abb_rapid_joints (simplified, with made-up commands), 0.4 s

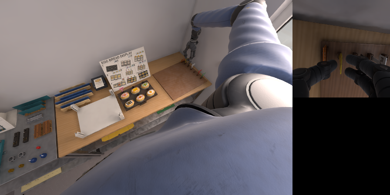R joints 89 63 -125 52 -65 21 -97, 683 -901 99, -8 1 -100, -100 0 8, 16, tips 0 -20 177, 15 19 178, -15 19 178. Torso joints 913. Base. Head -31 60. Camera 114 -46 861, 43 -25 -87, -51 -86 0
MoveAbsJ [89.0,62.7,-125.0,51.6,-65.1,20.6,-97.1], v10, fine, tool0;
g_MoveTo 16.1;
Set_thumb [0.0,-20.0,176.7];
Set_index [15.2,18.6,178.2];
Set_middle [-15.2,18.7,177.8];
Set_torso [912.8];
Set_base [0.0,0.0,0.0];
Set_head [-30.7,60.1];

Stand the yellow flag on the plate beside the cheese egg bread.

MoveAbsJ [88.6,62.9,-124.6,51.9,-64.4,20.2,-96.3], v10, fine, tool0;
g_MoveTo 14.7;
Set_thumb [0.0,-17.5,176.7];
Set_index [15.2,16.7,178.1];
Set_middle [-15.2,16.7,177.8];
